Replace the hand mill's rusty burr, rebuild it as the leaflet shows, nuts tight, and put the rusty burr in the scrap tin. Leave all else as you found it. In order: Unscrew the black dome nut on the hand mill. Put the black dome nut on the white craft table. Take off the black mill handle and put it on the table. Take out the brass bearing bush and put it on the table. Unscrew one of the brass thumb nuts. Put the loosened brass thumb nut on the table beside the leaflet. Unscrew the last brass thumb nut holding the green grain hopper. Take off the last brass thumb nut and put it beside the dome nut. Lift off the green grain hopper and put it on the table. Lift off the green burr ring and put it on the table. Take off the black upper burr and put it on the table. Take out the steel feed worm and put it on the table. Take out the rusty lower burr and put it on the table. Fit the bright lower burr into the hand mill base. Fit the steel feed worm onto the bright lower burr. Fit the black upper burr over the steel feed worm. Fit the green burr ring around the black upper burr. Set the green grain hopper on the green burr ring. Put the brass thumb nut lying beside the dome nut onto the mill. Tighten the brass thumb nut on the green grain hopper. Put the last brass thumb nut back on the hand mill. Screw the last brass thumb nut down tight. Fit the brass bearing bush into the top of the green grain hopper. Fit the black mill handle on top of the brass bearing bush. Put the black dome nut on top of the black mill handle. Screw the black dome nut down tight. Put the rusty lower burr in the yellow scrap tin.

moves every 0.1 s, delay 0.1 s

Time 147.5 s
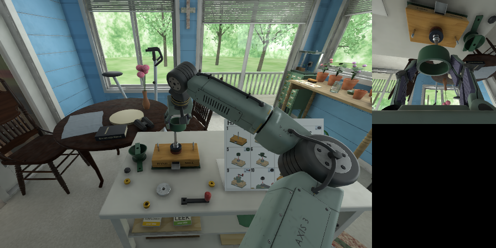C529 R492576387489586549402500479072e564552305

R520542463e532524469
R519547465499499500500e529527470
R517550468e525529472
R515552471499499500500e522531473
R513554475e518531475
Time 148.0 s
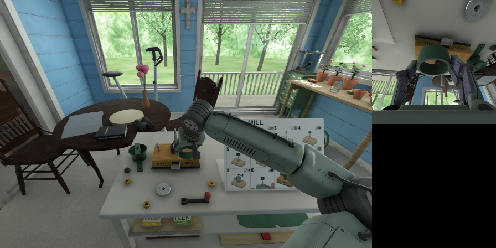C529 R502599369489586549403500478072e579565290

R511555479499499500500e515531477
R508551484e510526482
R504543491
R502532495
R501521498
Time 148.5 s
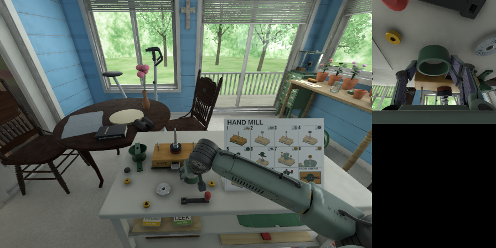C529 R506625361488587548403500477072e586579279

R501510499
hold
R500501500
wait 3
R500502500500500500518
hold
hold
